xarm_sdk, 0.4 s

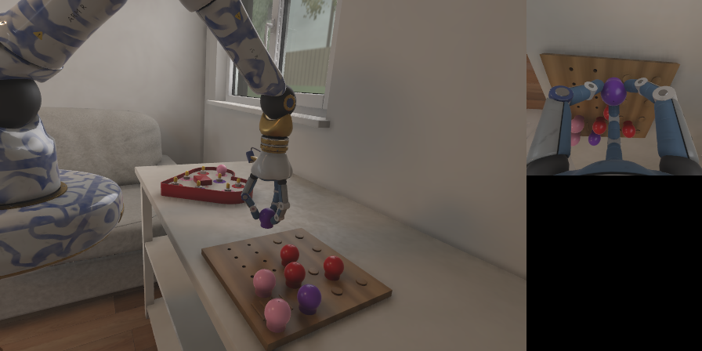R 537 -44 88, 1 0 -100, 96 -28 1, 34, tips 0 -25 146, 22 12 146, -21 12 146. Camera 287 -603 352, 36 89 -27, 93 -36 8
arm.set_servo_cartesian([536.6, -44.3, 88.1, 179.7, -0.4, 73.9])
arm.set_gripper_position(202)
arm.move_thumb(0.0, -25.5, 146.0)
arm.move_index(21.6, 12.1, 145.9)
arm.move_middle(-21.4, 11.7, 146.0)

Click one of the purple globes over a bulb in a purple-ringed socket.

arm.set_servo_cartesian([534.2, 37.2, 118.5, 179.8, -0.4, 74.0])
arm.set_gripper_position(113)
arm.move_thumb(0.0, -15.8, 142.4)
arm.move_index(8.3, 4.7, 140.3)
arm.move_middle(-8.7, 5.4, 140.4)
